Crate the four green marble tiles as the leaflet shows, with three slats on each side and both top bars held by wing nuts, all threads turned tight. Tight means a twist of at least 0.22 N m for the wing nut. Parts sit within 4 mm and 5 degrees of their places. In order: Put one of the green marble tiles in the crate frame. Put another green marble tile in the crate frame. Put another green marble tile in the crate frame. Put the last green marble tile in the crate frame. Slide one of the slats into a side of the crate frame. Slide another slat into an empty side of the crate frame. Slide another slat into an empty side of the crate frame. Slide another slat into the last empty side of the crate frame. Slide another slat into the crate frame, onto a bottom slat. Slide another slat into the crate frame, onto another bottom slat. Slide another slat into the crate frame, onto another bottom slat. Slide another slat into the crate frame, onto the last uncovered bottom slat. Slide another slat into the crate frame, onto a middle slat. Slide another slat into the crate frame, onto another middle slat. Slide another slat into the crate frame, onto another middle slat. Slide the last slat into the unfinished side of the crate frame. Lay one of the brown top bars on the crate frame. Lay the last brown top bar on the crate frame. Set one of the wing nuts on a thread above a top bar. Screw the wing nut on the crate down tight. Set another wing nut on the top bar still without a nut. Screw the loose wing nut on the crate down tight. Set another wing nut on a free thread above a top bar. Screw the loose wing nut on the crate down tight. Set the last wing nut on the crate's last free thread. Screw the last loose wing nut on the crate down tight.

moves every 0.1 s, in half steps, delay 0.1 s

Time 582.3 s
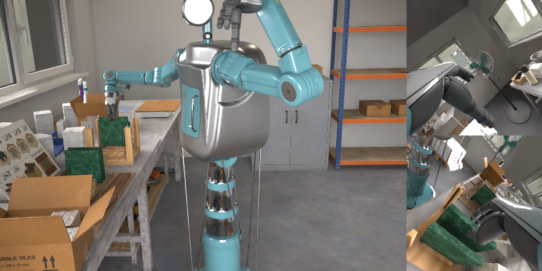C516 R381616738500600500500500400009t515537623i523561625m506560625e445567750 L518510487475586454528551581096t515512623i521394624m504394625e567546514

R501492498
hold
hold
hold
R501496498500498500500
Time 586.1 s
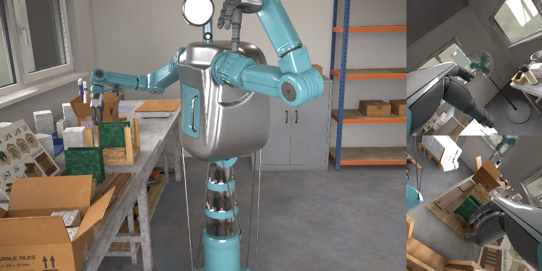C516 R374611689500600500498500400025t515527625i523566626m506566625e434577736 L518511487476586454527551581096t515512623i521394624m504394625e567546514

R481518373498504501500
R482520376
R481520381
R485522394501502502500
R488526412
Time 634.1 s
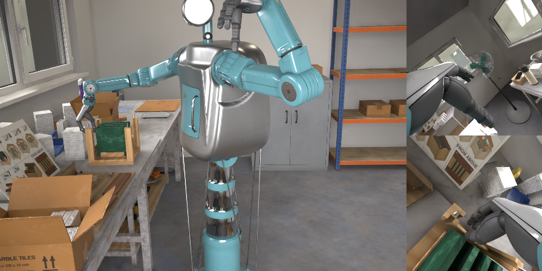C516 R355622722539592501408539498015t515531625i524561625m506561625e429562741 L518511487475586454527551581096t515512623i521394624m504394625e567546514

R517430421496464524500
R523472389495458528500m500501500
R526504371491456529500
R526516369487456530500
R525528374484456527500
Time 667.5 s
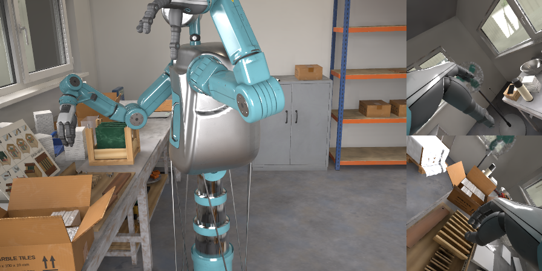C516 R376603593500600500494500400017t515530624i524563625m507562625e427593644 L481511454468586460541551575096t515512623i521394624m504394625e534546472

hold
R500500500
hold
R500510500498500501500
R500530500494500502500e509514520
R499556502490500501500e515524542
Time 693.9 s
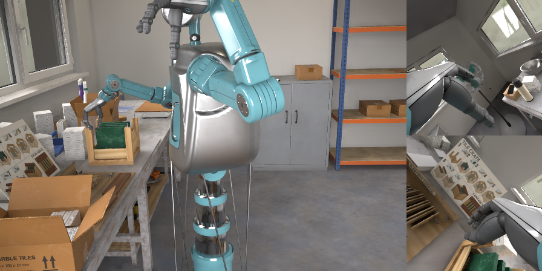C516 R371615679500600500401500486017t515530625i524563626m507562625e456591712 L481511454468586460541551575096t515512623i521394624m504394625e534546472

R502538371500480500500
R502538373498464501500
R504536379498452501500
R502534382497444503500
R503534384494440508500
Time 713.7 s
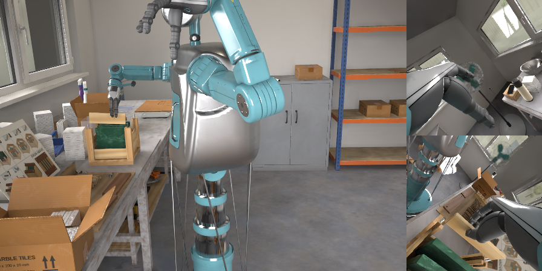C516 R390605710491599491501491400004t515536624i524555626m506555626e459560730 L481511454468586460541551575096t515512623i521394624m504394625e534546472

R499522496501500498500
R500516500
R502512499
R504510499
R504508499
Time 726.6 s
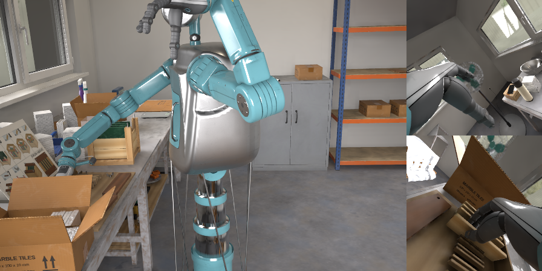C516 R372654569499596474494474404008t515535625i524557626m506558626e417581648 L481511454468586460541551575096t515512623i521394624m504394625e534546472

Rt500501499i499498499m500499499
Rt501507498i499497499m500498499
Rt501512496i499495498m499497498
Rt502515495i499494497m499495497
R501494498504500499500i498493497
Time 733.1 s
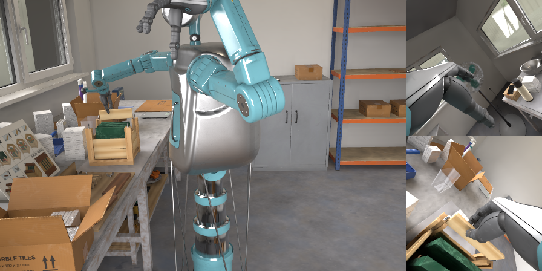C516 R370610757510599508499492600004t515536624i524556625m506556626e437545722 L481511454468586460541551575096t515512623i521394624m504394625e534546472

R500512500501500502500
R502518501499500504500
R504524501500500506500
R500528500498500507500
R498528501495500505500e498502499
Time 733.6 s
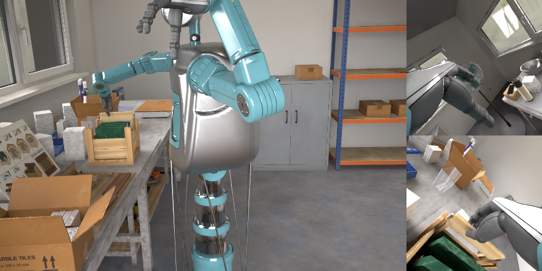C516 R371615757507599508500492600004t515536624i524556625m506556626e437546722 L481511454468586460541551575096t515512623i521394624m504394625e534546472

R496530501493500506500e495504497
R496530501493498506500i499494498m499493496e502504499
R498526501493498506500
R498520501493500506500
R498512499
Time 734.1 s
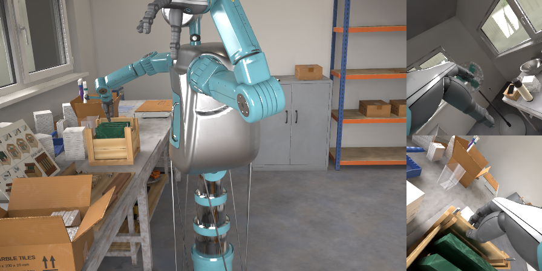C516 R370622757502600503499497600004t514536624i524555625m506555625e438547722 L481511454468586460541551575096t515512623i521394624m504394625e534546472

hold
hold
R496500501t501510497i500496499m500495498
R497498503t500503499i500499499m500498499
R497482503500498500500t500499500i500501500m500501500
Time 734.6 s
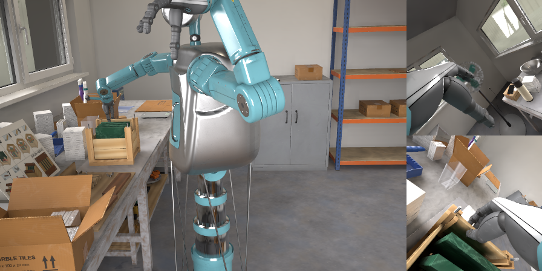C516 R370623758501600501500499600005t513535624i524555626m506555625e438548722 L481511454468586460541551575096t515512623i521394624m504394625e534546472

R497462503500494500500t501500500i499500500
R499452496500482500500t501500500i500501500m500501500
R501452489500468500500t500499500i500501500m500501500
R500456475500454500500t500496500i500506500m500505500
R500460461498446501500t501496500i500506500m500506500
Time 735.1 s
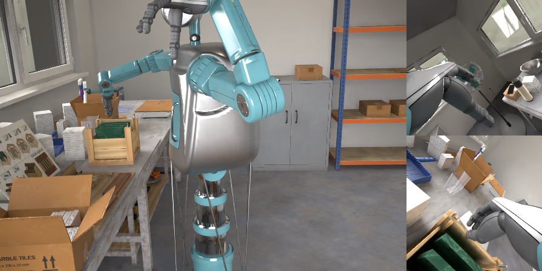C516 R370612755501600502478498598010t514533625i524558626m506558625e446544728 L481511454468586460541551575096t515512623i521394624m504394625e534546472

R499472447498444501500
R498484438500444500500t501499500m501502500
R497490435500442500500
R499490432498442499500
R499490434498442499500
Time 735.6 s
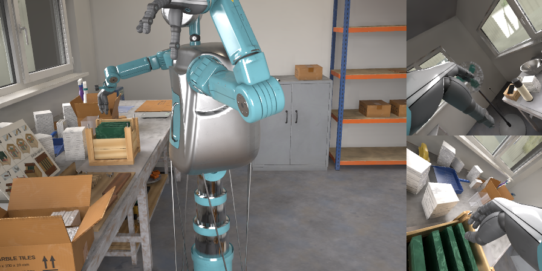C516 R369607740500600501433499574017t515531625i524563625m507563625e457543732 L481511454468586460541551575096t515512623i521394624m504394625e534546472

R499492434498442501500
R499492434498442501500
R497492435498442499500
R497492435499442498500
R497492435500442500500
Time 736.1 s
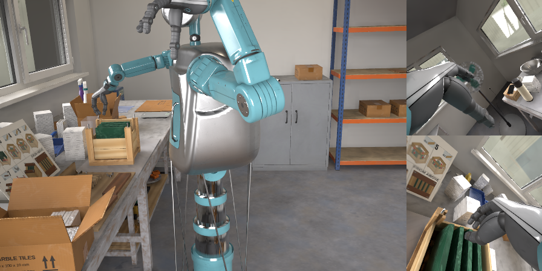C516 R369605722500600501405500530017t515531625i524563625m507563625e462542734 L481511454468586460541551575096t515512623i521394624m504394625e534546472

R499492434498444501500
R499490432498446501500
R497488416499456498500
R496486398499468498500
R496484381500484500500
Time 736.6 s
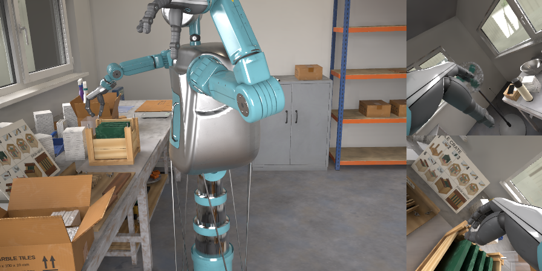C516 R368602701500600500401500488017t515531625i524563625m507563625e458542733 L481510454468586460541551575096t515512623i521394624m504394625e534546472

R498484372500494500500
R497484369500496500500e434492476
R497482371500490500500e430486471
R495482379500472500500
R498486389500452500500
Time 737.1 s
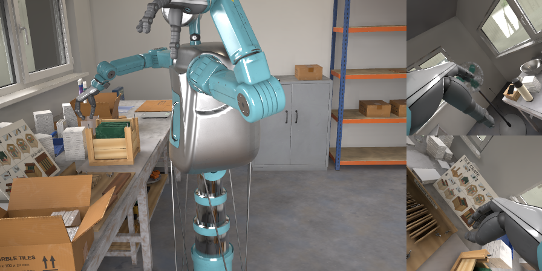C516 R368598668500600501403500476017t515531625i524563625m507563625e442541726 L481511454468586460541551575096t515512623i521394624m504394625e534546472

R497486393498442501500
R498486395498442501500
R497486393500442500500
R495484394500442500500
R495484394498442499500e439490441
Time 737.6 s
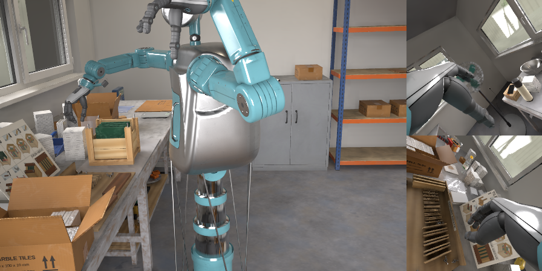C516 R367594641500600501428500431017t515531625i524563625m507563625e428539715 L481511454468586460541551575096t515512623i521394624m504394625e534546472

R498486395498442499500e442490435
R498486395500442500500
R498486395501444502500
R497486400501446502500
R497488410500450500500
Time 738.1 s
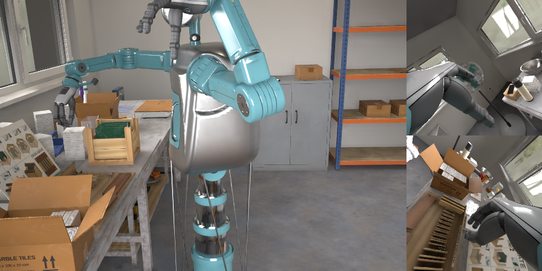C516 R366590613500600501470501404017t515531625i524563625m507563625e413539695 L481511454468586460541551575096t515512623i521394624m504394625e534546472

R499490426498458501500
R499494442498468501500
R500496469
R499498490500494500500
hold
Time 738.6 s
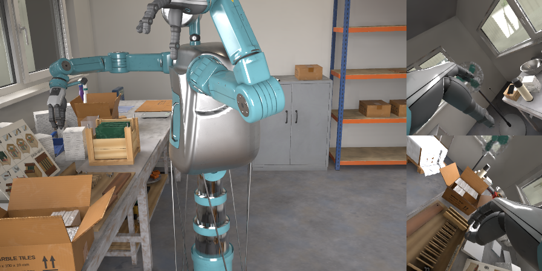C516 R366588601500600500494500400017t515531625i524563625m507563625e407541682 L481511454468586460542551575096t515512623i521394624m504394625e534546472

hold
hold
B500504500
B499516500
B497532501
B496544502
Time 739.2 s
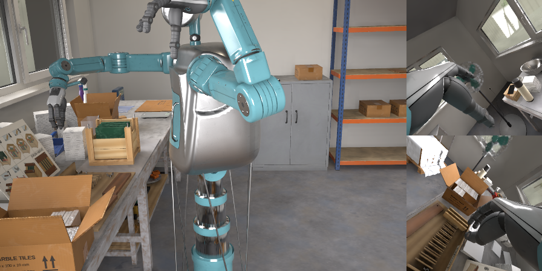C516 R367589598500600499494499400017t515531625i524563625m507563625e409541675 L482510452468585459542551575096t515512623i521394624m504394625e536546466

B496547502
B497540501
B498525500
hold
hold
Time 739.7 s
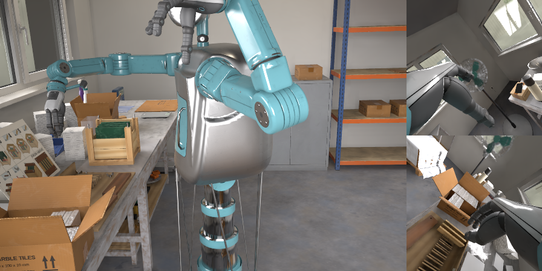C516 R373588577500600500494500400017t515531625i524563625m507563625e414541658 L489511430468586460541551576096t515512623i521394624m504394625e542546450

hold
hold
hold
hold
hold
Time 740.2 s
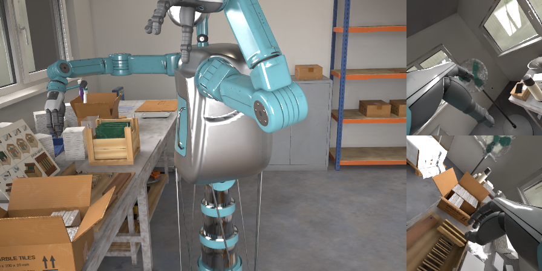C516 R373588578500600500494500400017t515531625i524563625m507563625e414541659 L489511432468586460541551575096t515512623i521394624m504394625e542546450

hold
R499508498e499534498 L499508498e498508501
R499524498e497578497 L498524499e498524501
R500544500e496608493 L498540499e498540501
R498554501e497612490 L496552501e501550502
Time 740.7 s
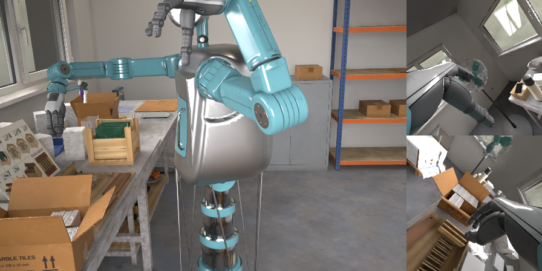C516 R373592578500600500494500400017t515531625i524563625m507563625e414554658 L489514432468586459541551575096t515512623i521394624m504394625e542550450

R498552501e499604488 L500552500e505550505
R500546500e499594488 L502548499e503546503
R502534501e496582486 L504536501e491538498
Re498560486 Le488522495
hold
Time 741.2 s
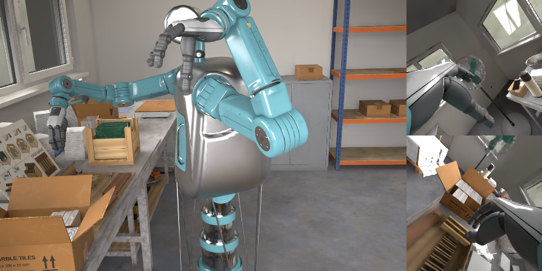C516 R373603578500600500494500400017t515531625i524563625m507563625e413577655 L489526432468586459541551575096t515512623i521394624m504394625e541561451

hold
hold
L500502500
hold
R499508498
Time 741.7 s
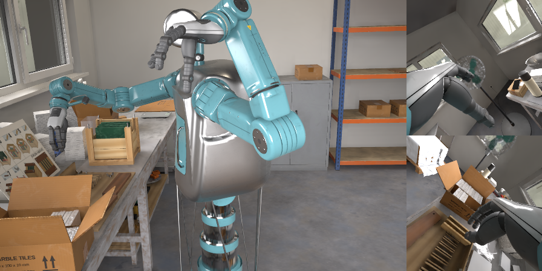C516 R373603578500600500494500400017t515531625i524563625m507563625e413578655 L489525432468586459541551575096t515512623i521394624m504394625e541561451

R500522492496500501500
R500540485492500500500
R499558482490500501500
R498574476486500502500
R498590469484500500500
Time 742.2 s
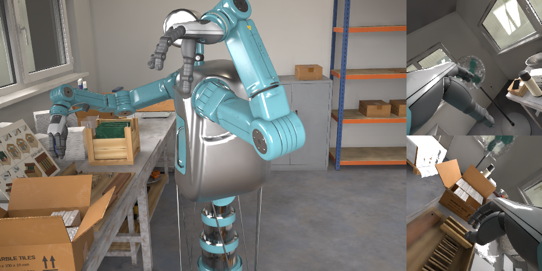C516 R373613575500600494495494400017t515531625i524563625m507563625e416585654 L489525432468586459541551575096t515512623i521394624m504394625e541561451

R500600467482500501500
R500604467480500501500
R498598469482500503500
R499588473484500502500
R499574482488500501500
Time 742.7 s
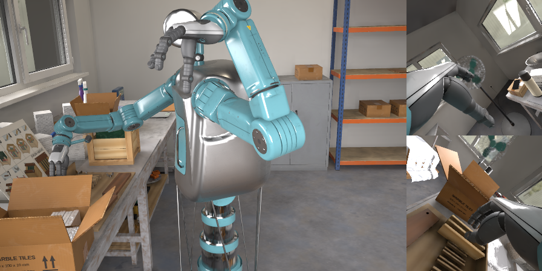C516 R372638566499598478495478403017t515531625i524563625m507563625e422599648 L489525432468586459541551575096t515512623i521394624m504394625e541561451

R499558490
R500538494
R501520496
hold
hold
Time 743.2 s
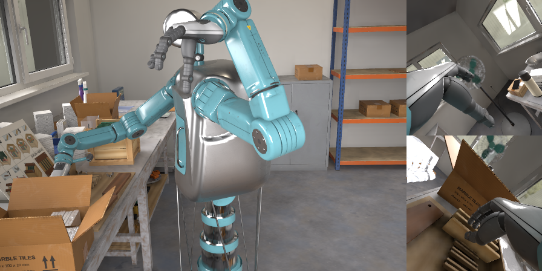C516 R372649563499597474495474404017t515531625i524563625m507563625e425603645 L489525432468586459541551575096t515512623i521394624m504394625e541561451

hold
hold
R499496498
hold
R499508498
R499520498
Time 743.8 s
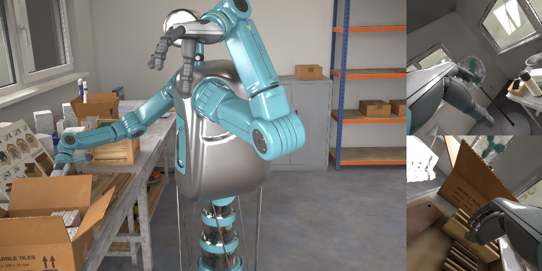C516 R372649563499597474495474404017t515531625i524563625m507563625e424603645 L489525432468586459541551575096t515512623i521394624m504394625e541561451

R499522498
R500518500
R501514502
R499510504t500504500i500497500m500497500
R499506502t500506500i500495500m500495500
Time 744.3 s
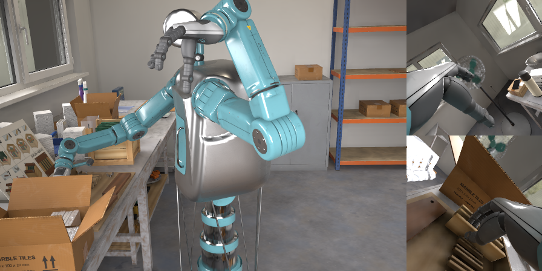C516 R372653563499597474495474404016t515531625i524562626m507562625e425604643 L489525432468586459541551575096t515512623i521394624m504394625e541561451

Rt500506500i500495500m500495500
Rt500506500i500494500m500495500
Rt500504500i500494500m500495500
Rt501503499i499498499m500499499
Rt501509497i499497498m499498498
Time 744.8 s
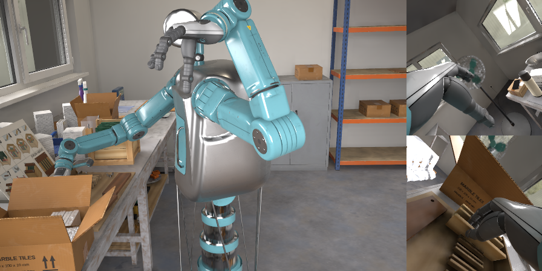C516 R372654563499597474495474404006t515535625i524556626m507556626e425604643 L489525432468586459541551575096t515512623i521394624m504394625e541561451

Rt502514494i499496497m499496497
Rt502514495i499494498m499495498
R499494498504500501500i498493498m500494498
R499486498510500499500t501513496
R501478496522500498500m500494497
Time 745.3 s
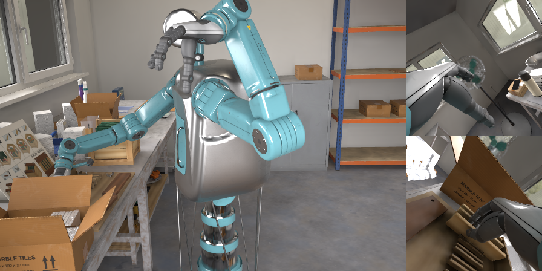C516 R372653563499597477495477403005t515537624i524557626m506557625e424603643 L489525432468586459541551575096t515512623i521394624m504394625e541561451

R500474494531502498500
R498462499527506499500
R497452513516510500500
R496452547510516499500
R493458578508522500500e500480579
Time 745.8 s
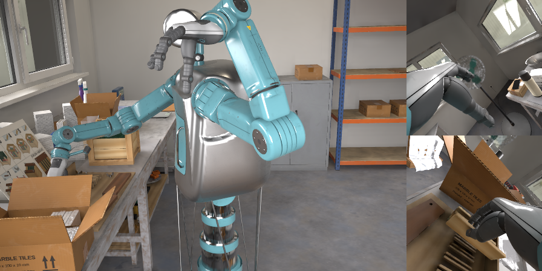C516 R372643567499600497488496401005t515537624i523557626m507557625e420596646 L489526432468586459541551575096t515512623i521394624m504394625e541561451

R488456606504530501500
R488452621501534502500
R488450627499534502500
R488450627499534502500
R488450627500534500500
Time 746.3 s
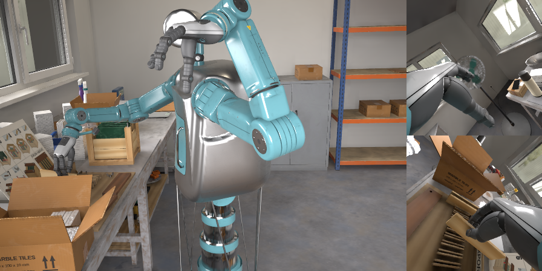C516 R368631598496600498459497409005t515537624i523557626m507557625e427590673 L489525432468586459541551575096t515512623i521394624m504394625e541561451

R488450629500536500500
R486450630501536502500
R488450629499534504500
R488450627499534502500
R488450627501534502500
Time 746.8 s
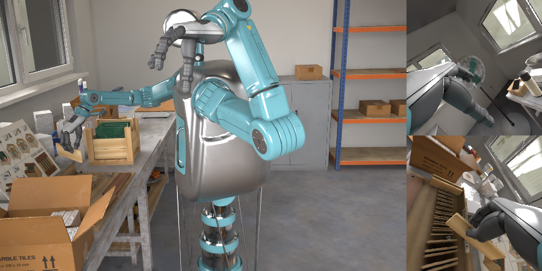C516 R365617632494600499433495426005t515537624i523557626m507557625e440579694 L489525432468586459541551575096t515512623i521394624m504394625e541561451

R486450628501536502500
R486450630501536504500
R488452629503536503500
R488454629503534503500
R487462632501534502500
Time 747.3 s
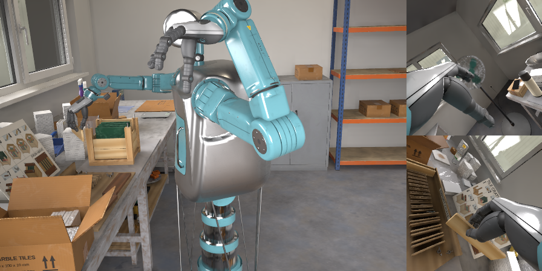C516 R362605665491600502413494451005t515537624i523557626m507557625e452566705 L489525432468586459541551575096t515512623i521394624m504394625e541561451

R485470634501534502500
R485482634503536503500
R488490635503536503500
R488496635503536503500
R487500632502534501500
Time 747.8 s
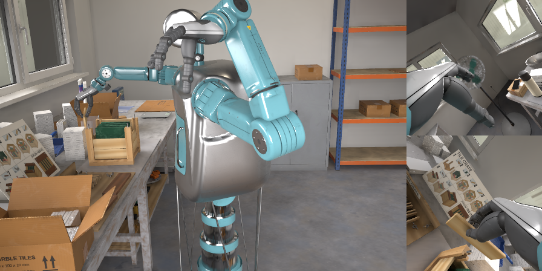C516 R358600701490599506402492480004t515537624i523557626m507557625e458559708 L489526432468586459541551575096t515512623i521394624m504394625e541561451

R488504619502530501500
R489508600502524501500
R493518570502516501500
R494528541
R497522519
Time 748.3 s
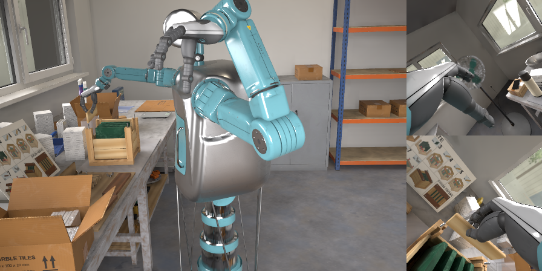C516 R356603724491599508400491498004t515537624i523557626m507557625e454563706 L489525432468586459541551575096t515512623i521394624m504394625e541561451

R499510504502500499500
hold
hold
hold
R502498499
R506498498498502501500
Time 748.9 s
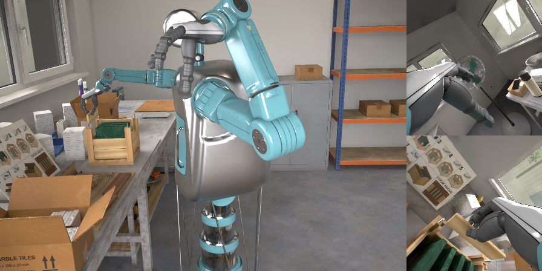C516 R356605724491599509400491498004t515537624i523557626m507557625e454563706 L489525432468586459541551575096t515512623i521394624m504394625e541561451

R506508498496502501500
R502518499
R500520500
R499516498
R499512498
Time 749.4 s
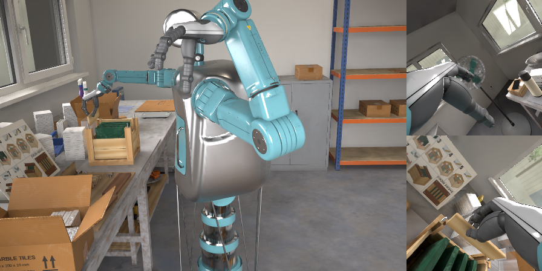C516 R357608724491599507400491499004t515537624i523557626m507557625e455563707 L489525432468586459541551575096t515512623i521394624m504394625e541561451

R499510498
R499508496
R501508496
R502508499
R501512502498500501500
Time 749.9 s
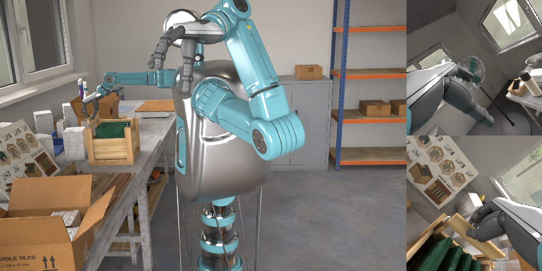C516 R357610723491599507400491499004t515537624i523557626m507557625e455563707 L489525432468586459541551575096t515512623i521394624m504394625e541561451

R499518502496500499500
R499524502494500500500e495502497
R500528500495500497500e493506496
R499528498497500495500
R499532496496498493500
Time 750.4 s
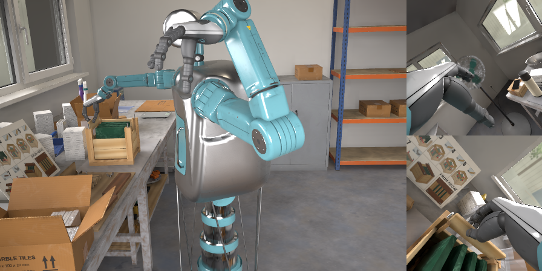C516 R357616724492600504400492500004t514537624i523556626m507557625e453565706 L489525432468586459541551575096t515512623i521394624m504394625e541561451

R497532497496498491500
R497528497497500490500
R499522496498500492500
hold
hold
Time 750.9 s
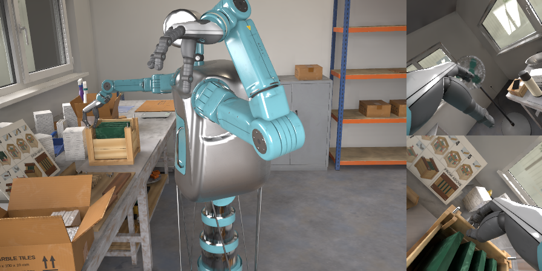C516 R357622724498600501400498499004t514537624i523556626m506557625e449570703 L489525432468586459541551575096t515512623i521394624m504394625e541561451

R499502496
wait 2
R497502497t501507498i500497499m500497499
R495498495t500501500i500500501m500499500
R497480495t500499500i500501500m500501500
R498458494500496500500t500501500
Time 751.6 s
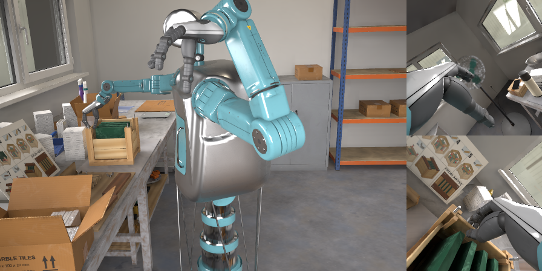C516 R356622723499600501400499499007t513535625i523557626m507557625e449570703 L489525432468586459541551575096t515512623i521394624m504394625e541561451

R501440481500490500500t501501499
R503436456499480498500t501498500i500504500m500504500
R508456419499474498500t501494500i500506500m500505500
R510482388500470500500t501495500
R512504373499468498500
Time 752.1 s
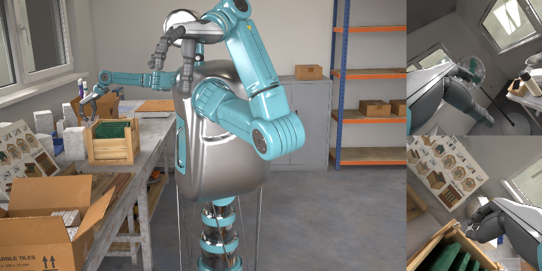C516 R357610711499600501401499484014t514532625i523561625m507561625e452565705 L489525432468586459541551575096t515512623i521394624m504394625e541561451

R513512366498466499500
R513522366498466499500
R513528368499466498500
R511530369499466498500e478522485
R511532369498466499500
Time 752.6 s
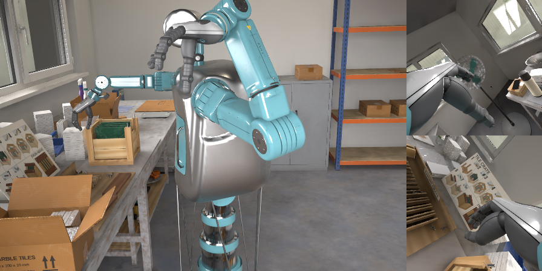C516 R360614677500600501410500456017t515531624i523563626m507562625e450568704 L489525432468586459541551575096t515512623i521394624m504394625e541561451

R511532369498466501500
R512532371498466501500
R512530371500466500500
R512532371500466500500
R511532369500468500500
